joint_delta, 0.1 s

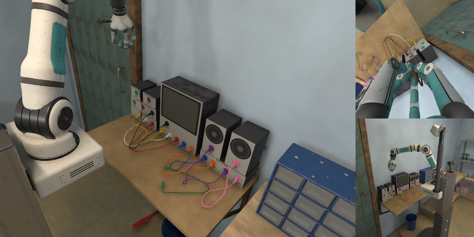R joints -33 19 81 0 69 34, 566 332 514, 15 9 -98, 99 -1 15, 15, tips 0 -16 143, 9 -4 146, 8 11 145, -11 13 145, -13 -5 146. Torso joints 894. Base. Camera -96 -623 853, 63 55 -55, 69 -72 7

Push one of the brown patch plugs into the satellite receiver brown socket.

R499492495501507501485t499516490i475504481m480488486r519483484l530508476 B500500500
